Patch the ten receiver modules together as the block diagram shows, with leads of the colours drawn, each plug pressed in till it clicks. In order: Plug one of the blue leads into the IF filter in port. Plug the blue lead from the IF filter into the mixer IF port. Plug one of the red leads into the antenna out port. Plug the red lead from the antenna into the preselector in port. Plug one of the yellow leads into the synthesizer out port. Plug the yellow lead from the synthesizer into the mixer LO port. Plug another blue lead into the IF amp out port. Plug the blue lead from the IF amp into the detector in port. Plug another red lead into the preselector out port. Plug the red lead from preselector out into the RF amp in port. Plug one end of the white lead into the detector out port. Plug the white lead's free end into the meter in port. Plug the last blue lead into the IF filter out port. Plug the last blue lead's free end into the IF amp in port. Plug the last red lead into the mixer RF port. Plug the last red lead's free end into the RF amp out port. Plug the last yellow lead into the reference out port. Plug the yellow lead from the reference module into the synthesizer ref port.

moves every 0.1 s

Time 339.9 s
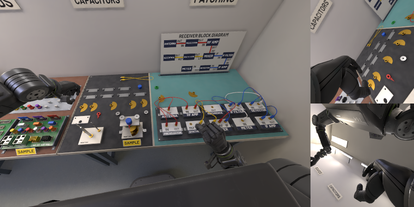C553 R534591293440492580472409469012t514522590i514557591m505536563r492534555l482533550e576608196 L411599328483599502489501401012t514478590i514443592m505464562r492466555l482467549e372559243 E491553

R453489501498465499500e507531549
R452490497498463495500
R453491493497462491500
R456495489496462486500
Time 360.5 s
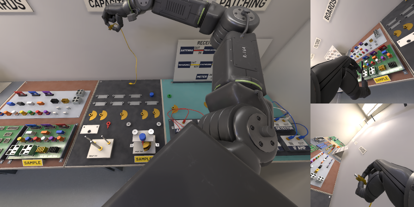C554 R452551386454587515417451526001t515528590i516547591m506538553r491536547l482535543e557537340 L372599263485599493545501411012t514478590i514443592m505464562r492466555l482467549e386559170 E458553

R505420499506494522500e499497500
R502427498505497521500e497493499
R498436495504499518500
R492448493503500514500
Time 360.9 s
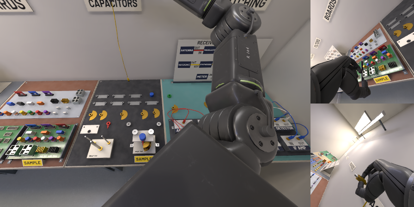C554 R452525386433573516429431516001t515528590i516547591m506538553r491536547l482535543e557535340 L372599263485599493545501411012t514478590i514443592m505464562r492466555l482467549e386559170 E458553

R486462491502500509500
R483476490501500506500
R481488489
R482495489
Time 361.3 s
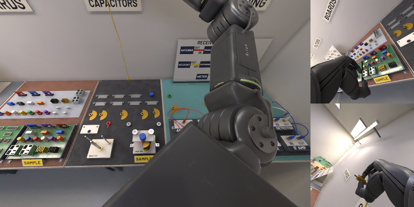C554 R447512383426565517437424515001t515528590i516547591m506538553r491536547l482535543e553532340 L372599263485599493545501411012t514478590i514443592m505464562r492466555l482467549e386559170 E458553

R482498488
R482499488
R482499488
R481500488
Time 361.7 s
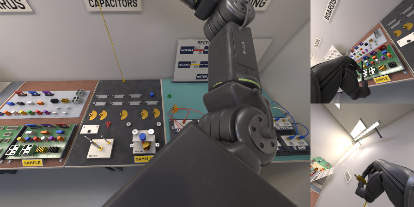C554 R440512379425564517437423515001t515528590i516547591m506538553r491536547l482535543e549530340 L372599263485599493545501411012t514478590i514443592m505464562r492466555l482467549e386559170 E458553

R481500489e488490499
R481499489
R482499489
R483499489
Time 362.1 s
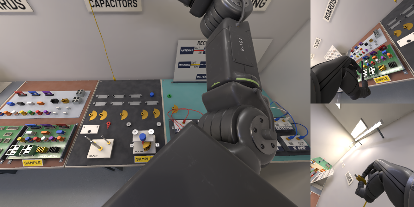C554 R434512376425564517437423515001t515528590i516547591m506538553r491536547l482535543e546527340 L372599263485599493545501411012t514478590i514443592m505464562r492466555l482467549e386559170 E458553

R485499490
R489499492
hold
hold
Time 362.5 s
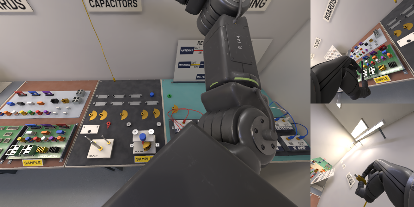C554 R429512374425564517437423515001t515528590i516547591m506538553r491536547l482535543e543525340 L372600263485599493545501411012t514478590i514443592m505464562r492466555l482467549e386559170 E458553

hold
hold
hold
hold
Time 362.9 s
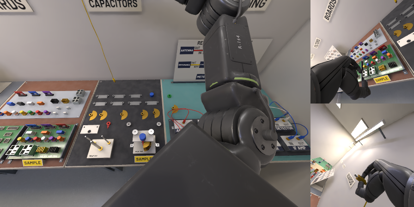C554 R429512373425564517437423515001t515528590i516547591m506538553r491536547l482535543e543525339 L372599263485599493545501411012t514478590i514443592m505464562r492466555l482467549e386559170 E458553

hold
hold
B499500498
B498500490
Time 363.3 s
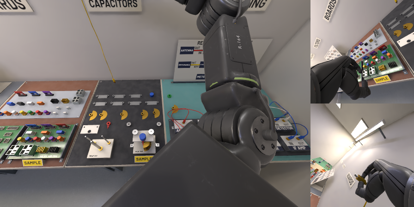C554 R429512373425564517437423515001t515528590i516547591m506538553r491536547l482535543e543525339 L372600263485599493545501411012t514478590i514443592m505464562r492466555l482467549e386559170 E458553

B495499478
R503499499 B493498465
B490498454
B488498443
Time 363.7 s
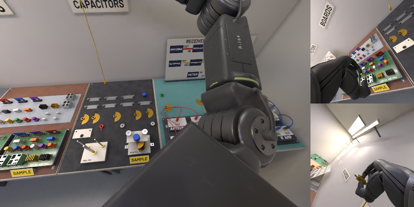C554 R429512373425564517437423514001t515528590i516547591m506538553r491536547l482535543e544525339 L372600263485599493545501411012t514478590i514443592m505464562r492466555l482467549e387559170 E458553

B486498435
B484498428
B483498423
B482498419
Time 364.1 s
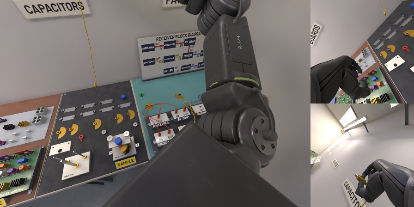C554 R429512373425564517437423515001t515528590i516547591m506538553r491536547l482535543e543525339 L372600263485599493545500411012t514478590i514443592m505464562r492466555l482467549e387559169 E458553

B482498418
B483498419
B484498423
B485498428
